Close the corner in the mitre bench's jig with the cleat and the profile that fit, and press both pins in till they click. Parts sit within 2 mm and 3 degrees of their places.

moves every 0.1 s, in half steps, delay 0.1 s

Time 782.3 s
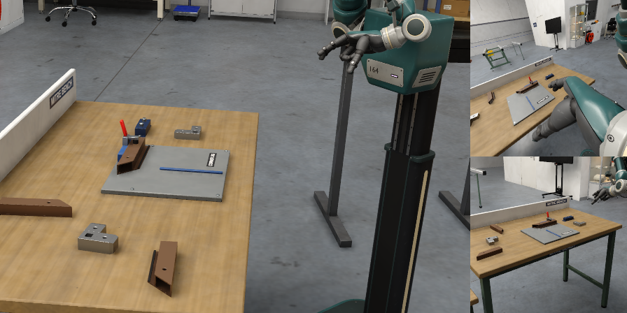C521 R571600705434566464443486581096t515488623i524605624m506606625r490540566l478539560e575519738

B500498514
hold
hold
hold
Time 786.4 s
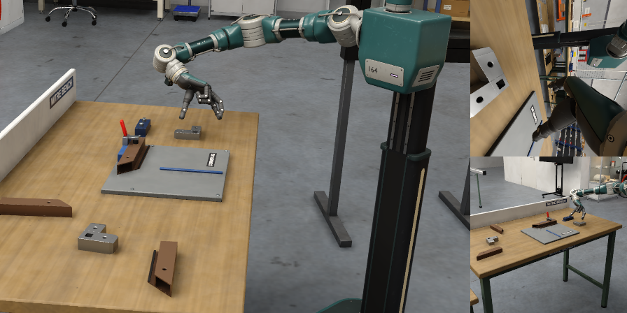C521 R480664775512573433599497515096t515488623i524605624m506606625r490540566l478539560e520607829

R486500602512520503500
R490496588512516503500
R494494569509512504500
R498492552508508503500
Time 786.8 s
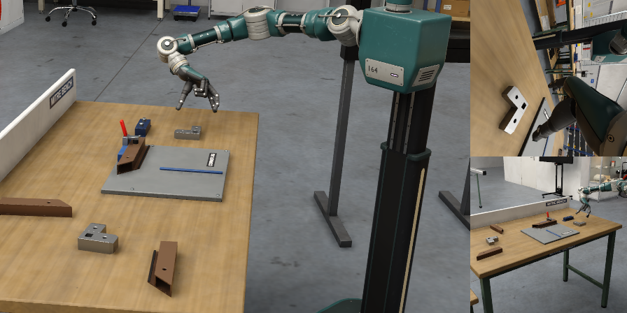C521 R476665795502579438600498501096t515488623i524605624m506606625r490540566l478539560e524601836

R501494534506506502500
R502496518
hold
hold
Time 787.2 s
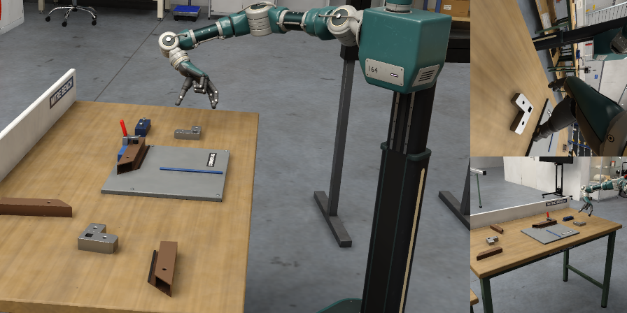C521 R475664802499581441600500497096t515488623i524605624m506606625r490540566l478539560e526598839

hold
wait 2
R508496498
hold
hold
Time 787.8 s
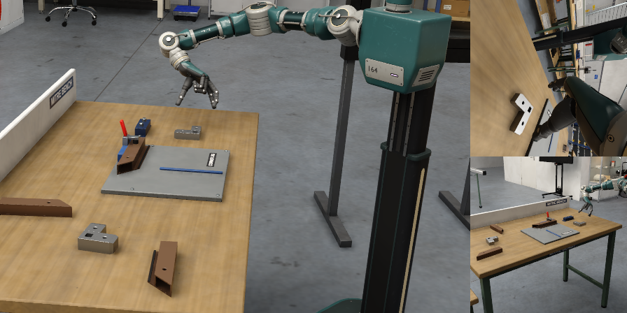C521 R475664801499581441600499497096t515488623i524605624m506606625r490540566l478539560e526598839

hold
hold
R503512499t500505501i500492501m500495500
R503528499t500507501i500490501m500492500
R504540501t500511501i500486501m500488500
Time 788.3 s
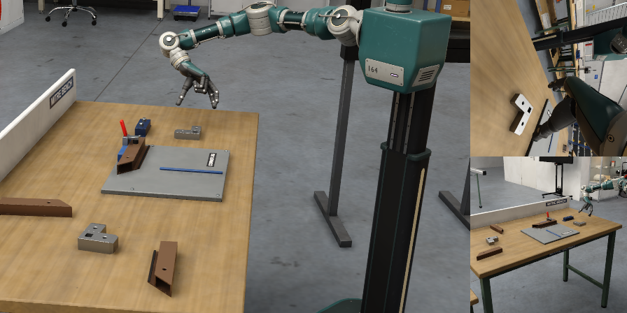C521 R475665802499581441600499498096t515490624i524601625m506604625r490540566l478539560e526599838

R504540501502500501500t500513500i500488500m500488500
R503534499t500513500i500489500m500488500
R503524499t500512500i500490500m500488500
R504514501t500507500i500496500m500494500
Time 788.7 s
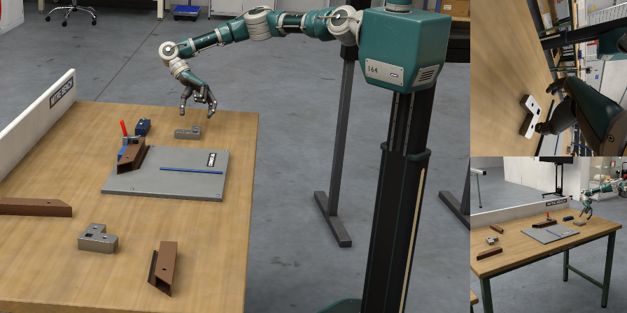C521 R475673802499581441600500498070t515504624i524587626m506591625r490540566l478539560e525602837

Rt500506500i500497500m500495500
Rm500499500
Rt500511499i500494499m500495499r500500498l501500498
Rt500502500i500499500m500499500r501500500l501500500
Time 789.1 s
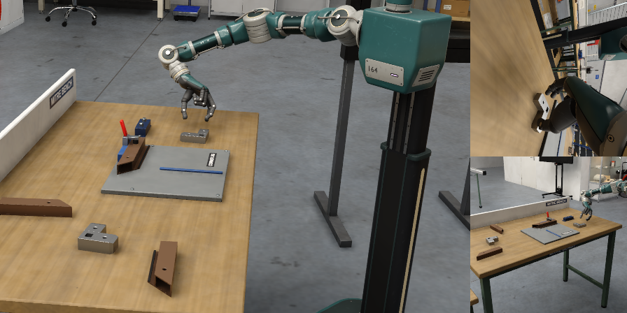C521 R475675802499581441600500498056t515512624i524582626m506583625r490540566l478539560e525603836

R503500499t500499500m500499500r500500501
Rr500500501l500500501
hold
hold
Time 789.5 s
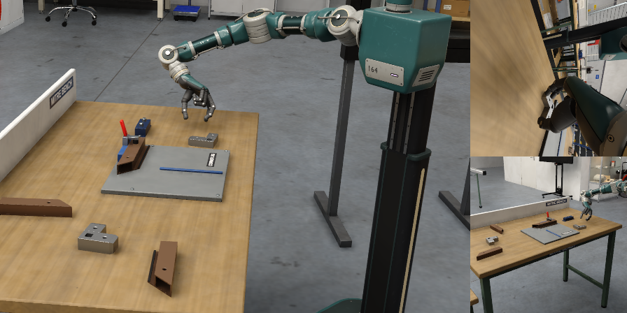C521 R475675802499581441600500498052t515514624i524580626m506581625r490540566l479539560e524603836

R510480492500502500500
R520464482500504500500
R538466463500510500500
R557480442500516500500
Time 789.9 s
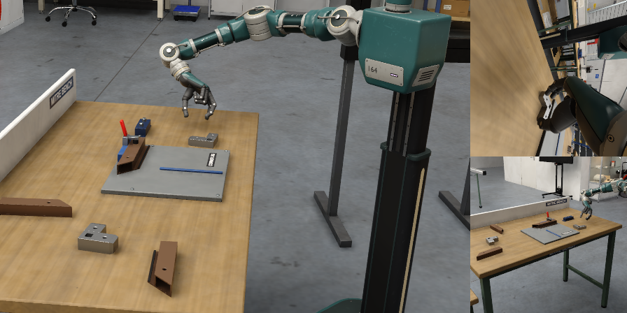C521 R476672800498581441600500496053t515513624i524580626m506581625r490540566l479539560e526600838

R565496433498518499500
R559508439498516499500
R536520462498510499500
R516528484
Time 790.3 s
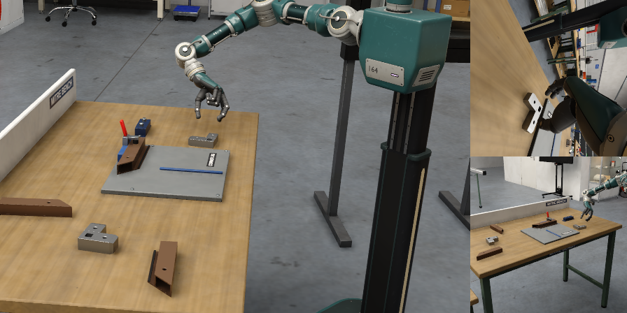C521 R488670788492581442599500485053t515513624i524580626m506581625r490540566l479539560e530589844

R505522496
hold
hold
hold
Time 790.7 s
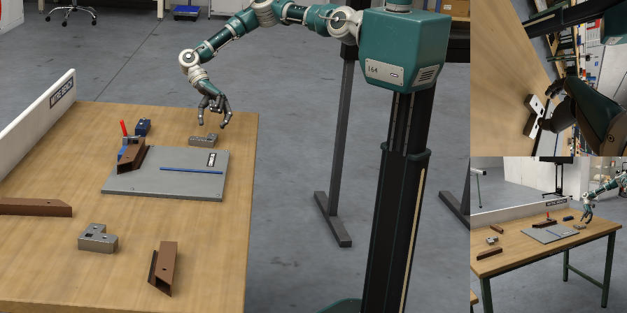C521 R489675786491581442599499483053t515513624i524580626m506581625r490540566l479539560e530590843

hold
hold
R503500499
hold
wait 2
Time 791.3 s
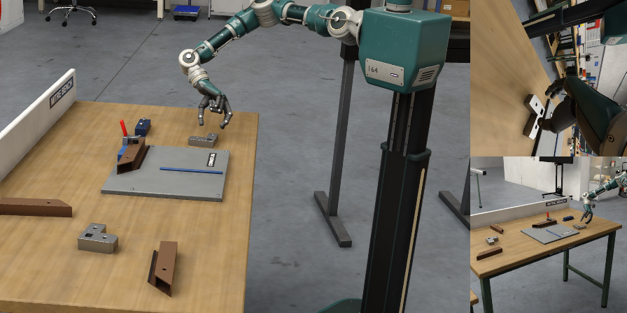C521 R489675786491581442599499483053t515513624i524580626m506581625r490540566l479539560e530590843

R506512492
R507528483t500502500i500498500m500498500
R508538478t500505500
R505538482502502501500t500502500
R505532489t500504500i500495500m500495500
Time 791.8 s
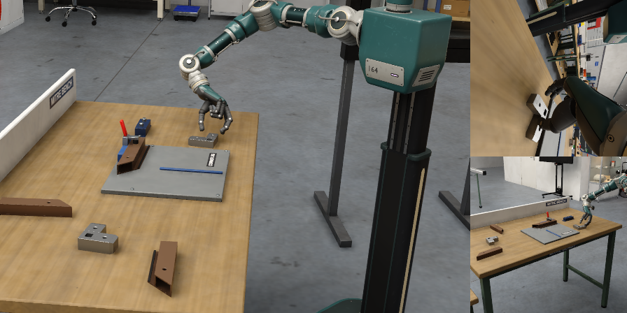C521 R490680783491581442599499483050t515515624i524579626m506580625r490540566l479539560e529594842

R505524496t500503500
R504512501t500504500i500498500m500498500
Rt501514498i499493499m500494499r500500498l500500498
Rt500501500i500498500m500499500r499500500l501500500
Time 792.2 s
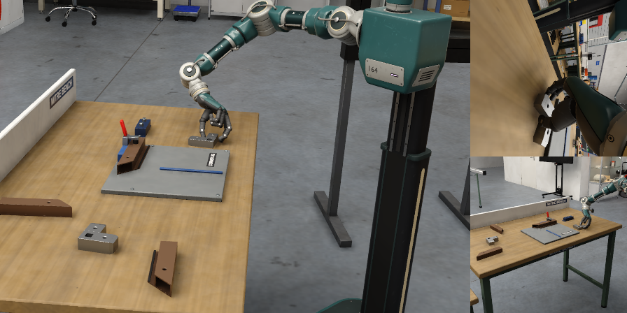C521 R490685782490581442598499483042t515519624i523575626m506576625r490540566l479539560e528597841

Rt500508499i500493499m500494499r500500499l500500499
Rt501515496i500491498m500491498r500500497l500501498
Rt502528491i499484496m500485495l501500497
Rr500500497l501501497
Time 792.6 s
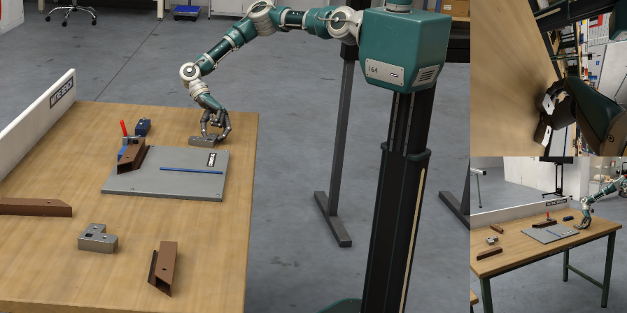C521 R490685782490581442598500483028t516527623i523569625m506570624r490540565l479539558e528597841

Rt502526491i498484496m500487496r500500497l501501498
Rl500500498
Rr500500497l500500498
Rl500500498
Rt502527490r500501497l500501498
hold
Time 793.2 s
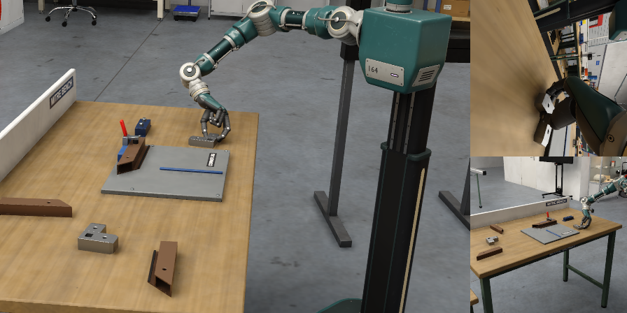C521 R490685782490581442598499483026t516527624i523568625m507568624r490540558l479540553e528597841

hold
R501498498t503527490r500501499l500501499
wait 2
Rr499501499l500500499
hold
R503494499
R503474499
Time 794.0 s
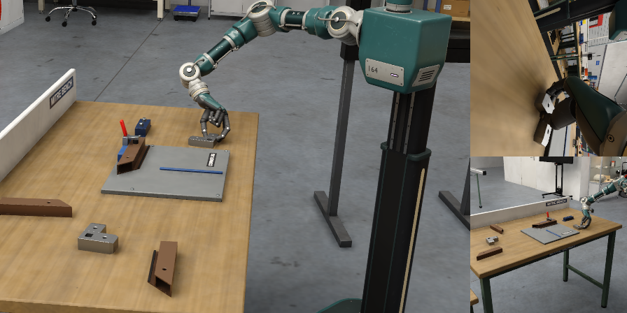C521 R490685782490581442598499483026t516528623i523568625m507568624r490542556l478542551e528598841

R502448497
R495422482500508500500
R486412461498516499500
R475430434497526501500
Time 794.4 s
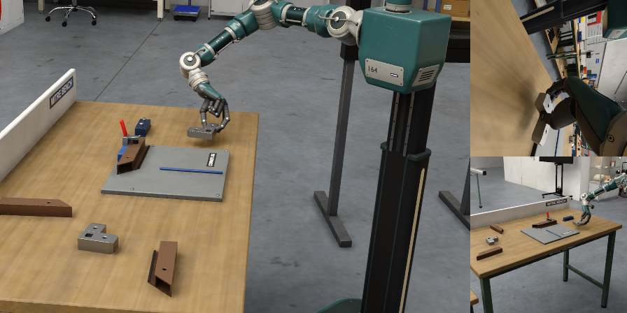C521 R488672778487581443597499477026t516527624i523568625m507568625r490542556l478542551e529591843

R466460416499532502500
R462484403499536502500
R460492402497538501500
R461496401497538501500
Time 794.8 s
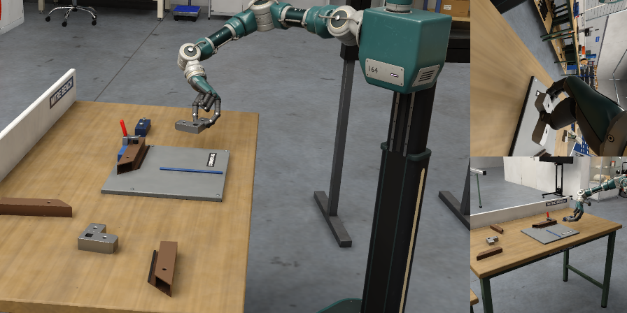C521 R479667759473581448589500454026t516527624i523568625m507568625r490542556l478542551e527596840

R460498402499538502500
R460498402498540503500
R461496401498540503500
R461498401499538502500
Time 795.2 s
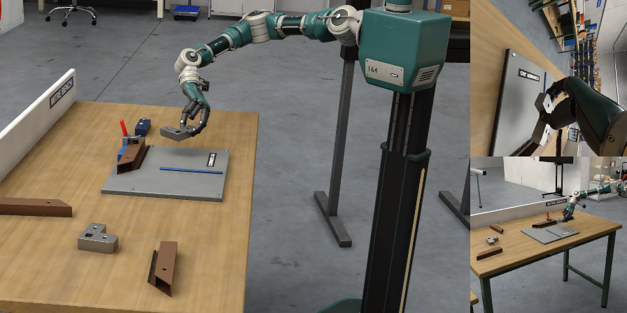C521 R470667740459580457573500431026t517527624i523568625m507568625r490542556l478542551e522606833

R461498401499538502500
R461498401499538502500
R460498400499540502500
R460498400501540503500
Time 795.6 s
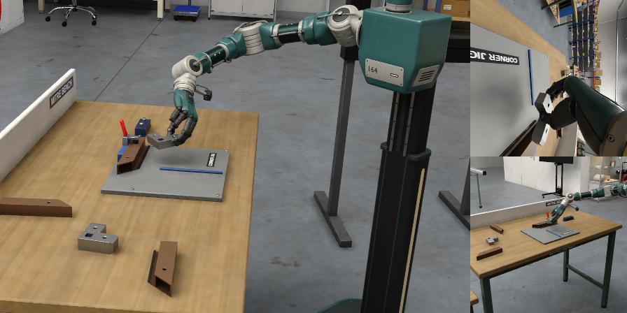C521 R460667719449580469552500414026t517527624i523568625m507568625r490542556l478542551e516613819

R460498400499538504500
R463496399499538504500t501527490m499488495r500501500
R463498399501538503500
R460498400501538503500
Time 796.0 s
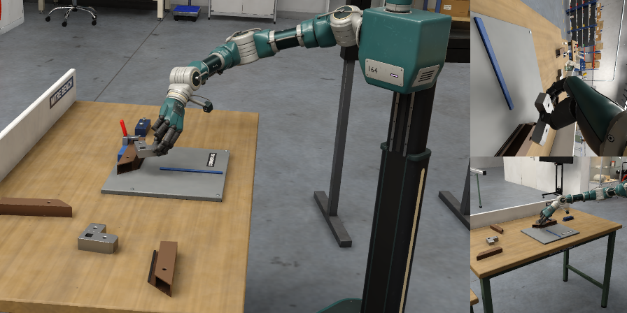C521 R451667699441580485526501404026t516527624i523568625m506568625r490543556l478542551e511617799

R460502402501538503500
R465510410501534503500
R470522424501530503500
R481536450501520503500
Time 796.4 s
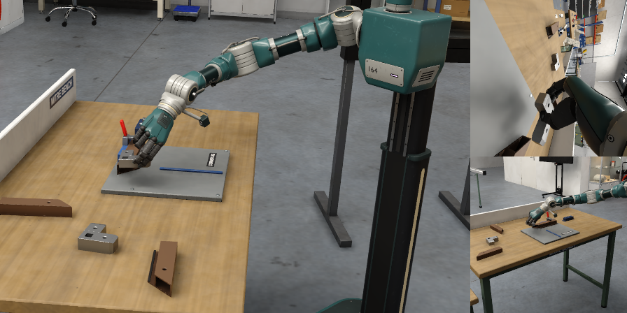C521 R443669683439579498505501400026t516527624i523568625m506568625r490543556l478542551e510620781

R493546475501510503500
R499546494502504504500
R503538499e506510480
R504522501
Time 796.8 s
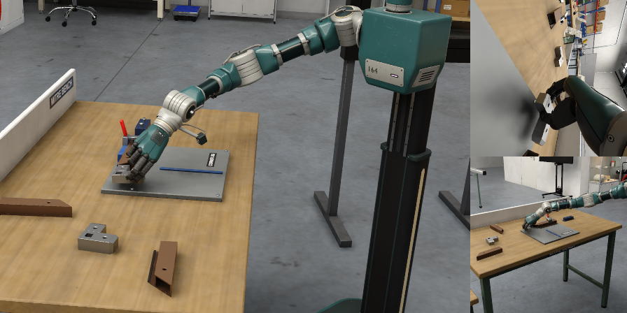C521 R440678678438579503497501400026t516527624i523568625m506568625r490543556l478542551e512623769

hold
hold
R506498502
hold
R504498501
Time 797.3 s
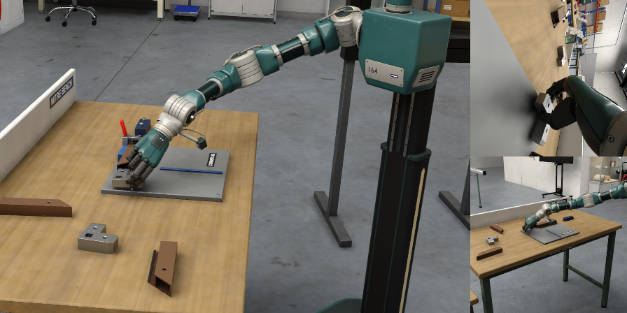C521 R441680678438578503497501400026t516527624i523568625m506568625r490543556l478542551e513624768

hold
hold
Rt500527490
hold
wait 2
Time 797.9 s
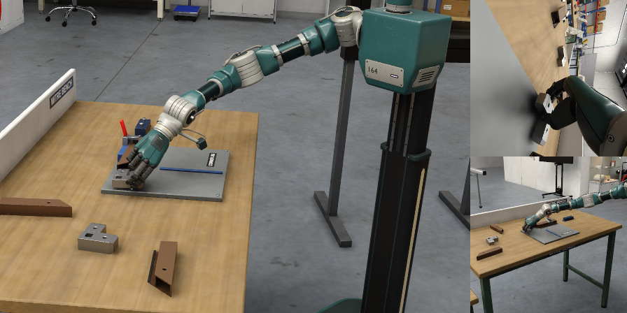C521 R441680678438578503497502400026t515527624i523568625m506568625r490543556l478542551e513624768

hold
R506496502
hold
hold
hold
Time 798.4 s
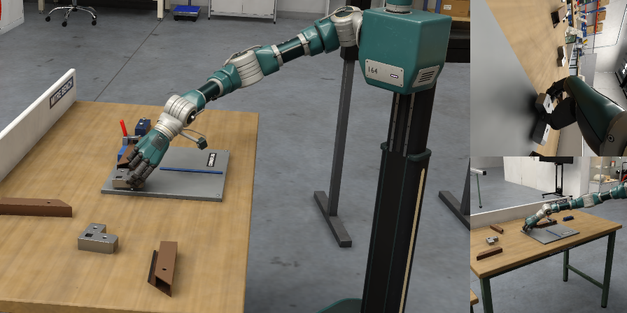C521 R441680678438578503497502400026t515527624i523568625m506568625r490543556l478542551e513624769

R502502508502500504500
R500506517503500509500
R501504523
R504498519
R504496519
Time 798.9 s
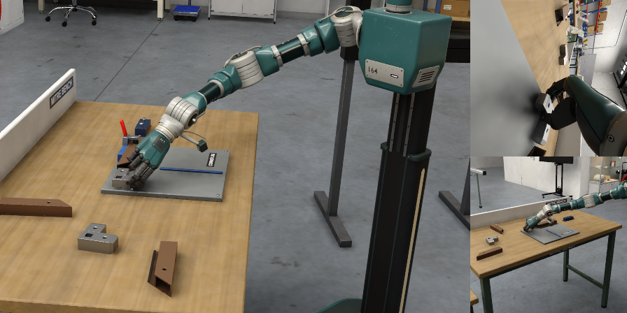C521 R440682681435576504497503400026t515527624i523568625m506568625r490543556l478542551e513625771

R506498519
R505498525
R505498528
R504498529
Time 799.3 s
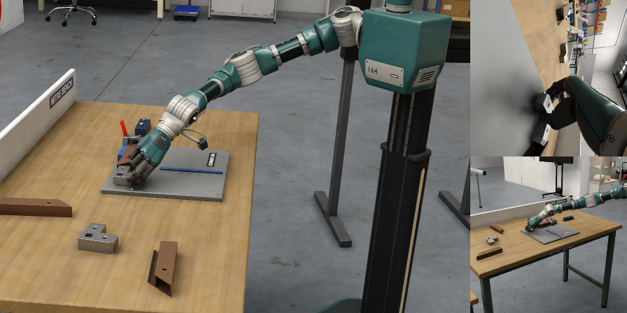C521 R440681685435576504497503400026t515527624i523568625m506568625r490543556l478542551e512625776

R505496532
R505496535
R506498538
R506498538
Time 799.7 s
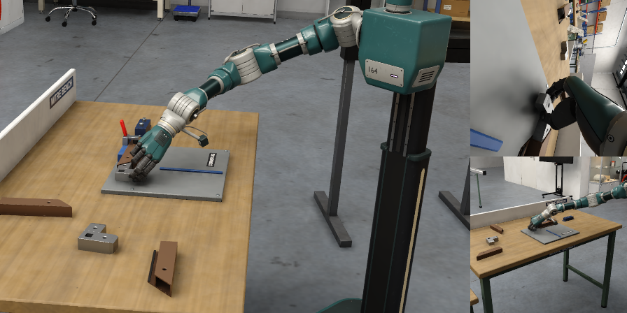C521 R441681692435576504497503400026t515527624i523568625m506568625r490543556l478542551e512625783

R506498538
R507496536e498490530
R506496533t502527491e500490529
R506496523e499494519
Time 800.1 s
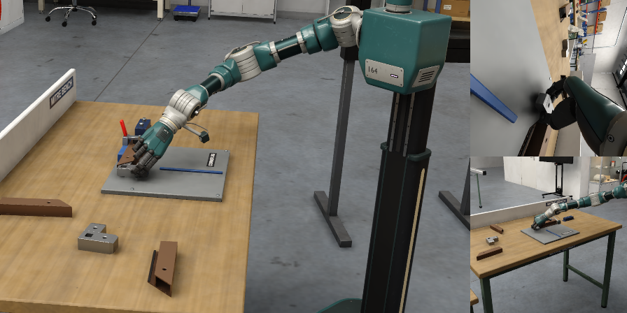C521 R441682700435576504497503400026t515527624i523568625m506568625r490543556l478542551e512625790

R504498515e500500510
R504498508e499498504
R504498505
hold
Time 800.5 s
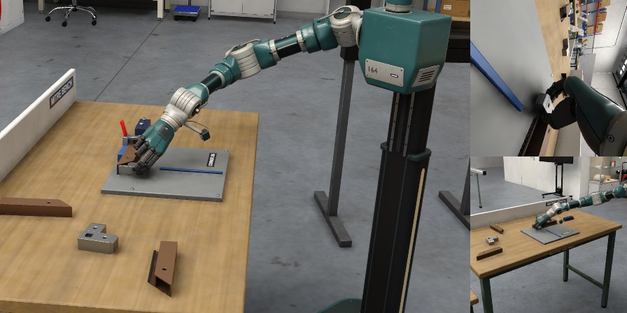C521 R441682703435576504497503400026t515527624i523568625m506568625r490543556l478542551e512624794

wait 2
R503498502t501514496i499492498m500493498
Rt500499500i500499500m500499500
Ri500501500m500501500
Rt500498500i500501500m500501500
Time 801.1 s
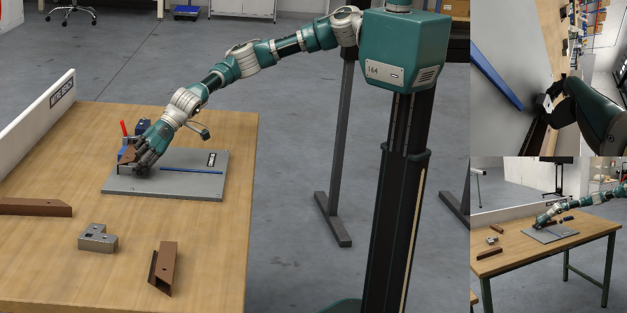C521 R441681703435576504498503400029t515526624i524569625m506570625r490543556l478542551e512624794

Rt500498500i500502500m500502500
Rt500497500i500502500m500502500
Rt500493500i500505500m500505500r500498503l501499503
Rt500495500i500506499m500506499r500497504l500499503
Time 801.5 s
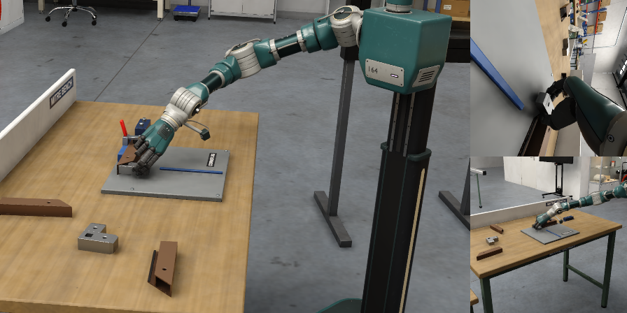C521 R441681704435576504497503400034t515524624i524572626m506572625r490543556l478542551e512624794

Ri500504500m500504500r500498507l501498506
Ri500499500m499500500
R506484499t500498500i500499500m500499500r500500504l500500503
R504460501l500500502
